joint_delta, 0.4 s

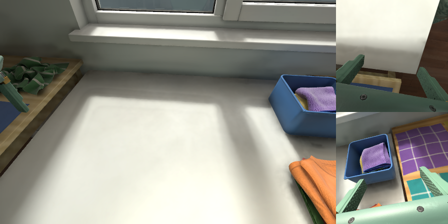R joints 142 105 -104 107 -115 73 -17, 515 -565 241, 76 0 -65, 0 -100 0, 105. L joints 137 81 -96 129 158 -134 5, 390 354 216, -1 0 -100, -100 7 1, 105. Torso joints 170. Base. Head 6 46. Camera 227 8 462, 69 7 -72, 10 -99 0

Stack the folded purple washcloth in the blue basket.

done
